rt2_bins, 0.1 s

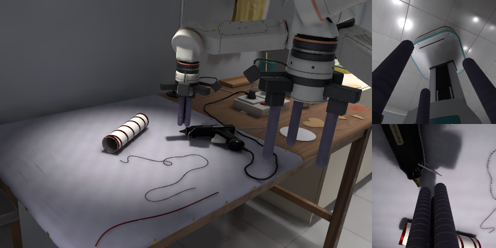R 544 -589 62, -1 0 -100, -77 64 1, 8. L 360 -110 218, 0 2 -100, -17 -99 -2, 80. Camera 545 446 475, -1 -93 -38, -100 -3 8

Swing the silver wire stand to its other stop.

0 128 128 128 128 128 129 255 128 128 128 128 128 128 78
